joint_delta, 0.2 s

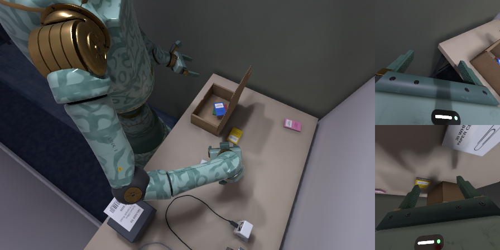R joints 11 42 -23 84 102 -76 -68, 406 -275 50, 15 60 -78, -99 6 -14, 91. L joints -8 31 -52 114 -28 -78 -73, 336 183 71, 84 15 -53, 18 -98 1, 110. Torso joints 445. Base. Camera 227 -551 765, 5 49 -87, 99 -10 1

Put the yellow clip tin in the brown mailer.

R562450476453469523615500 L500500500500499500501500 B500500500
